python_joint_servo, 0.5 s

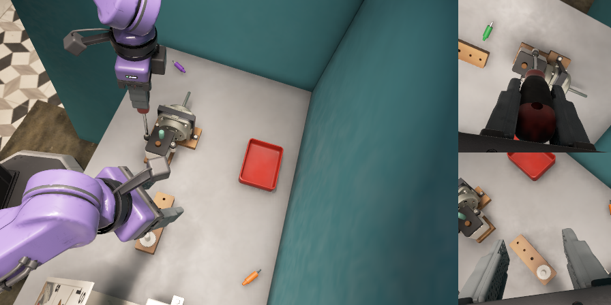R joints 102 62 88 102 79 73 -24, 590 -211 228, 42 40 -81, 69 -72 0, 60. L joints 137 -4 44 72 -1 -89 73, 525 -15 236, 0 0 -100, -4 100 0, 32. Torso joints 748. Camera 640 -404 788, 9 46 -88, 99 6 13
right.servo_j([1.787, 1.074, 1.542, 1.772, 1.386, 1.278, -0.421])
right.gripper.move(0.060)
left.servo_j([2.393, -0.063, 0.766, 1.256, -0.017, -1.545, 1.271])
left.gripper.move(0.032)
torso.move(0.748)

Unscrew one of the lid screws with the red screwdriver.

left.servo_j([2.323, -0.006, 0.875, 1.261, -0.143, -1.586, 0.879])
left.gripper.move(0.001)
